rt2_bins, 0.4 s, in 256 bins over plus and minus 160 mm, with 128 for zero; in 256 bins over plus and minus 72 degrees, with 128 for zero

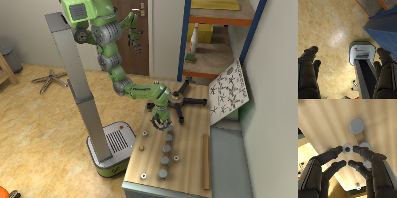R 199 -532 126, 0 -1 -100, 46 -89 1, 19, tips 19 -16 147, 18 19 147, -18 9 144, -18 -10 144. L 427 274 164, 0 0 -100, 0 -100 0, 126, tips 18 74 147, 18 -74 147, -18 -74 147, -18 74 147. Base. Camera -169 -1098 991, 33 64 -70, 88 -48 -2

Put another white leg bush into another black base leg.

0 200 176 143 128 128 162 247 127 132 126 128 122 126 128 122 126 128 133 127 128 128 128 128 128 128 0 128 128 128 128 128 128 128 128 128 128 128 128 128 128 128
